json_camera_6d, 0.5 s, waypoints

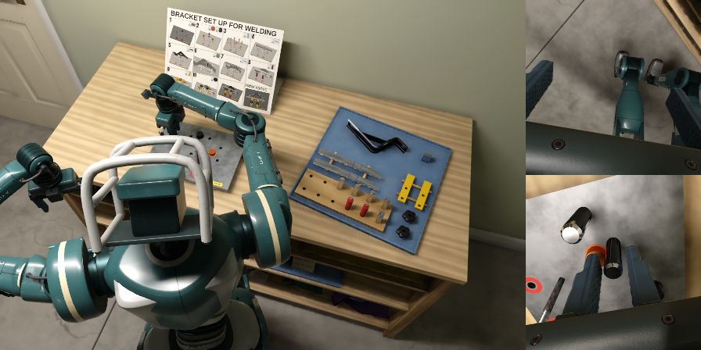R -297 -148 1434, -1 54 84, 29 -80 53, 25. L -543 75 1187, -1 54 84, 96 -24 17, 110. Base. Camera 1200, 1 -54 -84
{"right": {"position": [-0.297, -0.148, 1.434], "rotation": [-0.958, -0.247, 0.143, 0.285, -0.802, 0.525], "gripper": 0.025}, "left": {"position": [-0.543, 0.075, 1.187], "rotation": [-0.291, -0.805, 0.516, 0.957, -0.239, 0.167], "gripper": 0.110}, "base": [0.000, 0.000, 0.000]}

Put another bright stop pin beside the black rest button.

{"right": {"position": [-0.261, -0.164, 1.387], "rotation": [-0.954, -0.258, 0.150, 0.298, -0.799, 0.522], "gripper": 0.028}, "left": {"position": [-0.543, 0.075, 1.187], "rotation": [-0.291, -0.805, 0.516, 0.957, -0.239, 0.167], "gripper": 0.110}, "base": [0.000, 0.000, 0.000]}
